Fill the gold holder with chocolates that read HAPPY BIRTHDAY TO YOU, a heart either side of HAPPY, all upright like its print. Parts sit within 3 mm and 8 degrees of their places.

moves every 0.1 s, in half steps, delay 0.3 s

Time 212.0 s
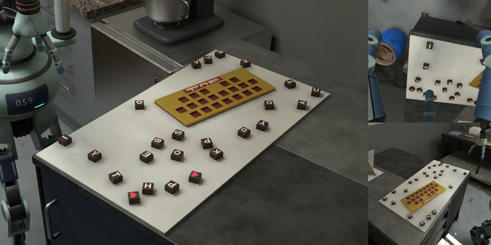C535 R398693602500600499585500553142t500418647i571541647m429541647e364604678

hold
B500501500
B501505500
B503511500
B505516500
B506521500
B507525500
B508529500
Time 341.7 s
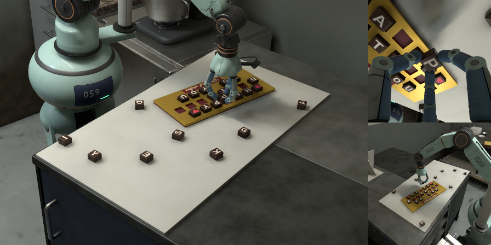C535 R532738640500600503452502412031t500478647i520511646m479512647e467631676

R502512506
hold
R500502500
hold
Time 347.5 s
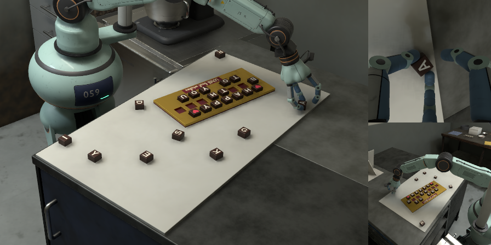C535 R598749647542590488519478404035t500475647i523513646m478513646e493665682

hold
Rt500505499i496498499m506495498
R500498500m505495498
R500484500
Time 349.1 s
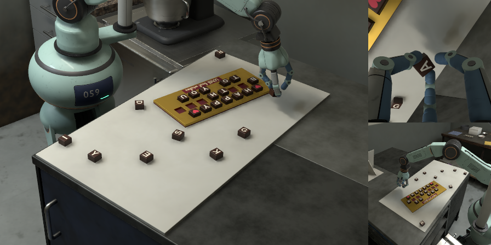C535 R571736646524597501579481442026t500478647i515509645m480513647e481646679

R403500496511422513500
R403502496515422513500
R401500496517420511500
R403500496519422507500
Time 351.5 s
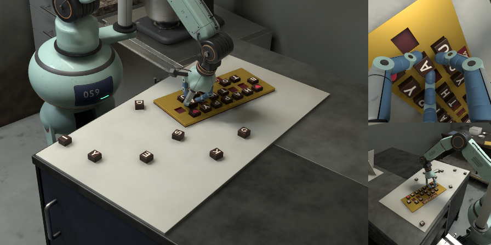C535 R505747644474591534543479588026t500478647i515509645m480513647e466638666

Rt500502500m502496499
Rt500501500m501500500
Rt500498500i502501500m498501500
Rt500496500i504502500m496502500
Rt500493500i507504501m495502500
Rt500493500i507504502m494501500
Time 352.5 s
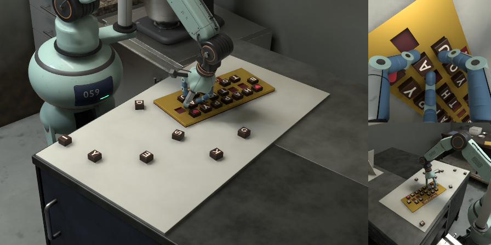C535 R505748644474591534542479588036t500474646i521512645m477515647e466638666

R500478500t500501500i498499499m502499499
Rt500505499i494497498m507497498
Rt500500501i499499500m502500500
Rt500503499i496498499m505498499
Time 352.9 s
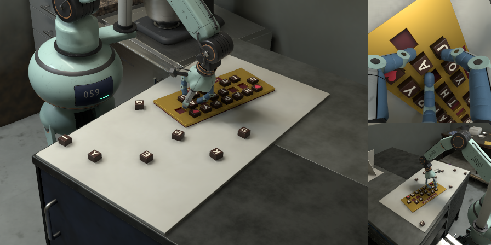C535 R505746644474591534543479588045t500468646i524514646m472515646e466637666

Rt500500501i502501501m500500501
R496494500498500498500t500499500i502501500m499501500
R490488501t500496501i506503501m495503501
R472478500494500494500t500493500i509505501m492504501
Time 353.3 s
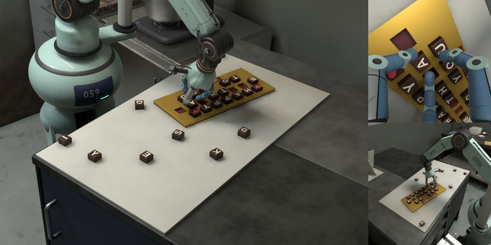C535 R505744644474591534543479588037t500471646i521512645m477513645e465636666

R448468500487500491500t500493500i509505501m492504501
R420468500481500485500
R398482500476502482500
R388498499474502480500m499501500
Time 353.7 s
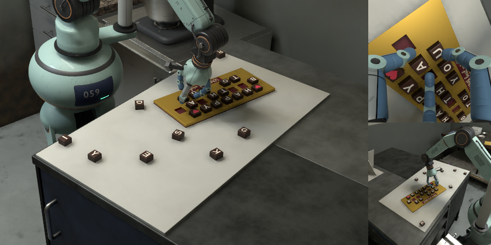C535 R501741644477593530542481589049t500467647i527516646m472516646e462632668

R386510499472500482500
R402522500475500484500
R424532500481500487500
R450532500487500493500
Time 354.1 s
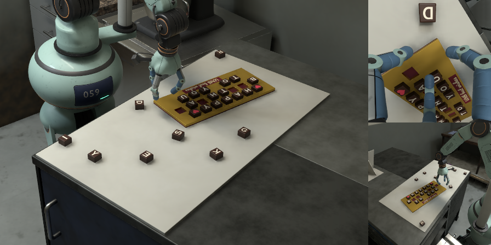C535 R480739643491599513541491591057t500463646i531518647m468518647e444616677

R476524500494500496500
R492514501
hold
hold
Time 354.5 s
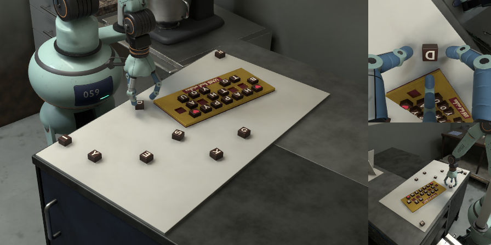C535 R465745643500600501540499591058t500463646i532518647m468518647e434610681

hold
R502514500t500511500i489494500m511494500
R502526500
R502524500t500512500i489494500m511494500
R500514502t500502500i497498499m503498499
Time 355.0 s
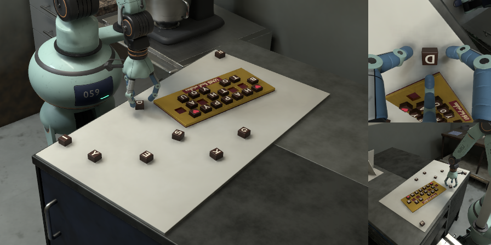C535 R465746643500600500540500591058t500463646i532518647m468518647e434611681

Rt500505499i494496498m506496498
Rt500501500i498499499m502499499
R500500500t500505499i494496498m506497498
hold
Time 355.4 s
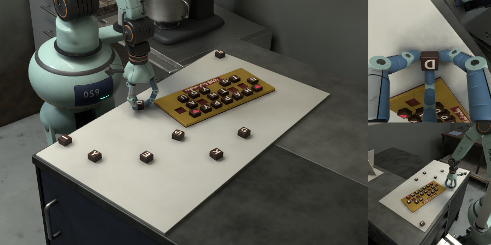C535 R465750643500600500540500591034t500475647i521512647m479512647e436613678

hold
hold
R500486500
R504468500500502500500
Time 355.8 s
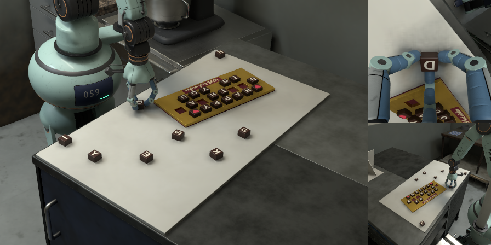C535 R465750643500600500540500591030t500476646i519512646m481511646e436613677

R518454503500510500500
R535448505500522500500
R567458507500540502500
R595474510500556502500
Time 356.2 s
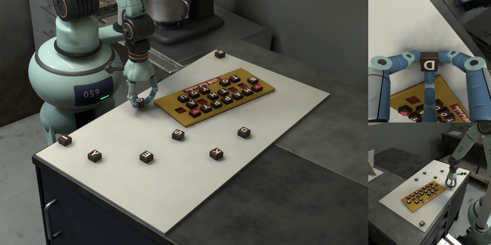C535 R465747643500600500541500591030t500476647i519512646m481511646e435611680

R616488515500566502500
R624498516500572500500
R626506516500576500500
R620514517500574500500
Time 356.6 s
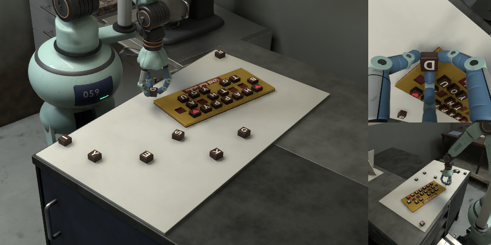C535 R479738645499600500565500576030t500476647i519512646m481511646e437610684

R599524512500560500500
R573530508500542500500
R539526505500524498500
R516518503500512498500
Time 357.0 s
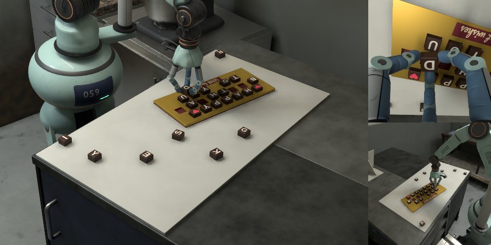C535 R505739649498600500595501532030t500476647i519512646m481511646e451617682

hold
hold
hold
R498506498
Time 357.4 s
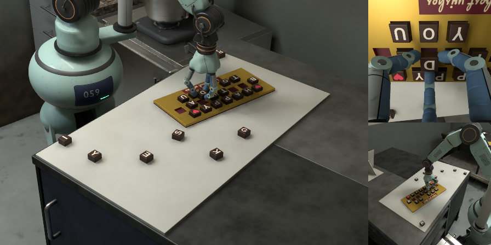C535 R516744650498600501599501511029t500476647i519512646m481511646e460623681

R500510496
R500514498
R500516498
R500518500
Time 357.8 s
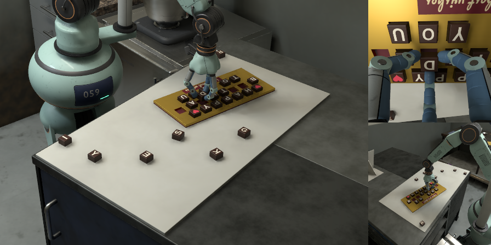C535 R515745650499600501599501511029t500476647i519512646m481511646e460623680

R500514500
R500508500
hold
hold
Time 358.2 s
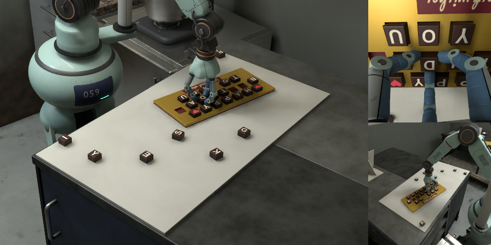C535 R515749650499600501599501511029t500476647i519511646m481511646e461625679

Rt500502499i498498499m501499499
Rt500499500i499500500m501500500
Rt500498500i502501500m498501500
Rt500497500i503502500m497502500
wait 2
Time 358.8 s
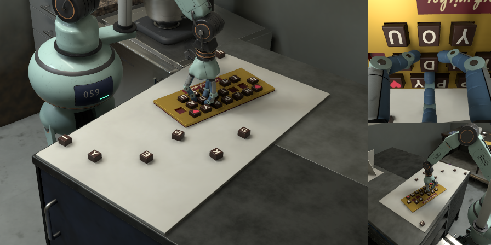C535 R515749649499600501599501511030t500475646i519511646m481511645e462625679

R498500500
R496498502t500497501i503503501
R496490502
R498476500i503502501
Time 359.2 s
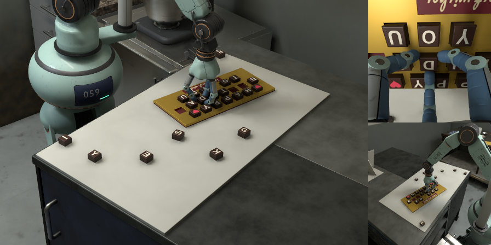C535 R515749650499600501599501511033t500474646i520511645m479512645e462625679

R498474500i501501500
Rt500501500
Ri501500500m499501501
Rm498501501
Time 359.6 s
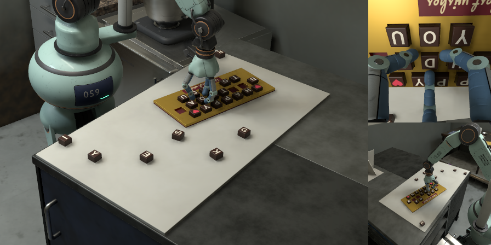C535 R515746650499600501599501511037t500472647i522513646m478512645e460624680

hold
R498496496t500491500i509505501m491505501
R493488493500504500500
R478480480500512500500
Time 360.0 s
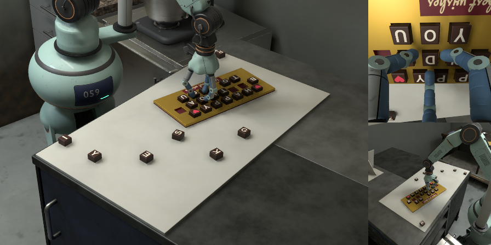C535 R515745650499600501599501511038t500472647i523514646m477513646e459623681

R457474459500522500500m496502500
R433474435500532500500
R415484420500540500500
R406490409498546500500
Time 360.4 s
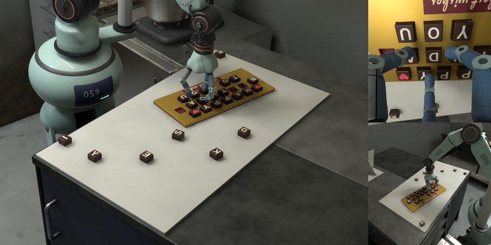C535 R513743648499600501600501507055t500464647i531518647m470517647e457622680

R404498407498548500500
R404500407498548502500
R402500405500548502500
R402500407500548500500
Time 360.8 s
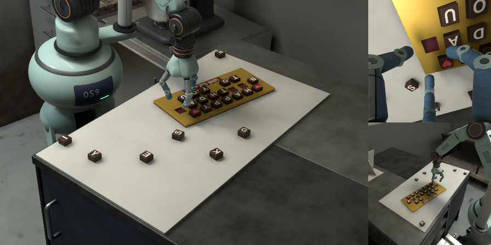C535 R495738631500600501598500478057t500464647i532518647m468518647e447618675

R402502405498548500500
R404502407498546502500
R404500407498548502500
R404504405498548502500
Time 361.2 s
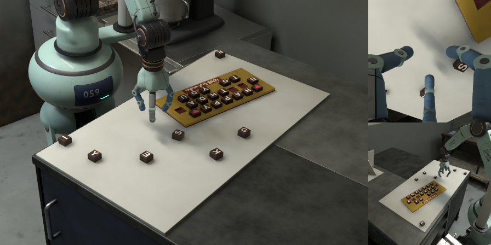C535 R474738611501600501583500445058t500464647i532518647m468518647e438619666

R406510409498546502500
R420520422498540500500
R437530439498532500500
R459532459498520502500
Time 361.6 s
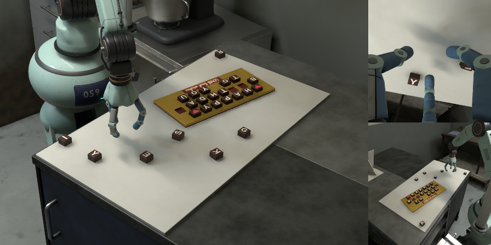C535 R453739590500600501559500419058t500464647i532518647m468518647e430624656

R480524480500510502500
R493512493
R500504498
R502502502498500500500
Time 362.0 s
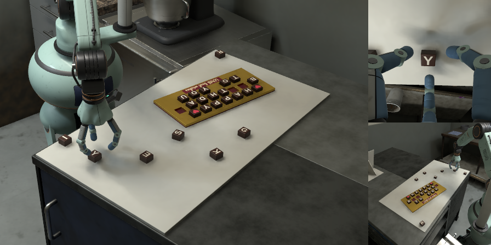C535 R439744577500600501538500407058t500464647i532518647m468518647e425631646

hold
R500500500
R500506500t500513500i489494500m511494500
R498518502
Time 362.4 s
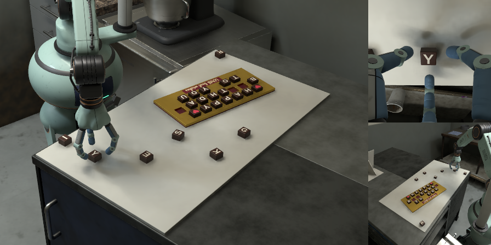C535 R438746576500600500536500407058t500464647i532518647m468518647e425632645

R498522502t500513500i489494500m511494500
R498518500t500504499i496497499m504498499
R500510500t500506498i493496497m507496497
hold
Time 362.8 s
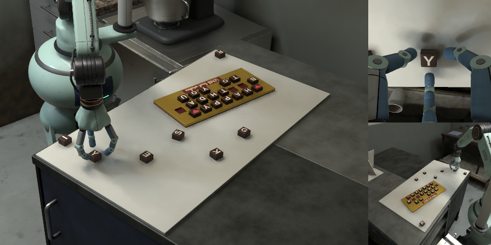C535 R438748576500600500536500407042t500473647i525515647m474515647e425633644

hold
Rt500503499i496497499m503498499
hold
hold
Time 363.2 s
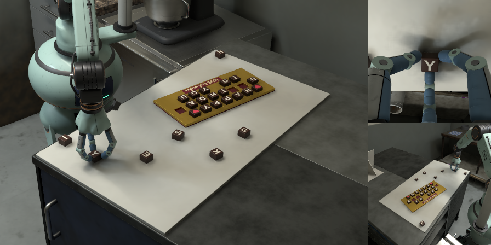C535 R438750576500600500536500407030t500478646i521512646m480511646e425634643

R500486500
R502470502500502500500
R511454511500510500500
R524450524500520500500
R544458545500536500500
R563472561500554500500
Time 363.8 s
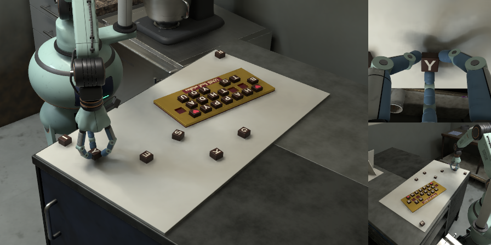C535 R438747576500600500535500406030t500478646i521513647m480511646e425632645

R576488572500564500500
R583496580500568500500t500504499i495496498m504498499
R583500582500570498500i495495498m505498499
R583500582500572498500
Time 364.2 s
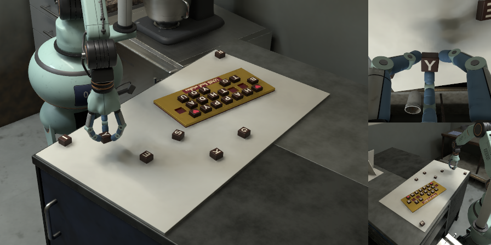C535 R447738585500600499510499400030t500478646i521513647m480511646e428625654

R583500584502572498500
R583498582502572498500t500505498
R585500582500572498500
R585500582500572498500
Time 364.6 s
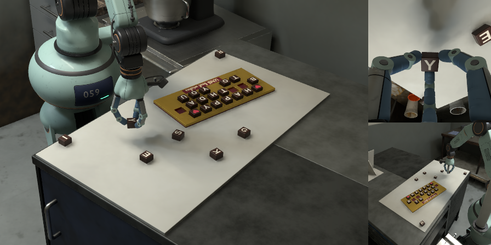C535 R465738602501600498459499409030t500478647i521512647m481511646e435620664

R583506582502570498500
R578512576502568498500
R563522561502556498500
R546528545500540498500
